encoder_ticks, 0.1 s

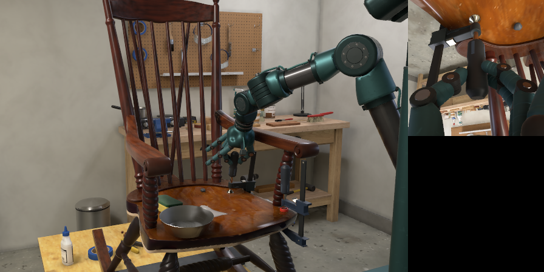R joints -35 19 100 25 35 -52, 585 244 1053, 50 -8 -86, 35 93 12, 17, tips 0 -19 143, 35 95 136, 12 15 145, -12 18 146, -35 95 136. Camera -694 955 1392, 89 -41 -17, -42 -91 0
1650,2267,3187,2338,2444,1455,17,0,-19,143,35,95,136,12,15,145,-12,18,146,-35,95,136

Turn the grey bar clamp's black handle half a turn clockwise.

1638,2284,3154,2377,2488,1510,2,0,-1,136,35,90,139,12,2,140,-12,0,140,-35,90,139
